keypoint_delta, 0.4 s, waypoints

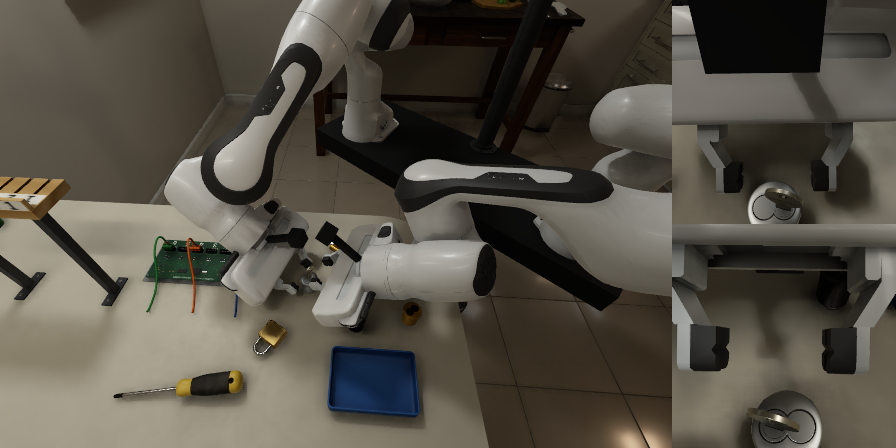R -74 518 343, 72 64 -28, -36 0 -93, 50. L -25 488 328, -80 50 33, 38 0 92, 42. Camera 1356, 0 74 68, 100 0 0

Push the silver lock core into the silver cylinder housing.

R494448544500501500500501500 L554451491500500500500500500
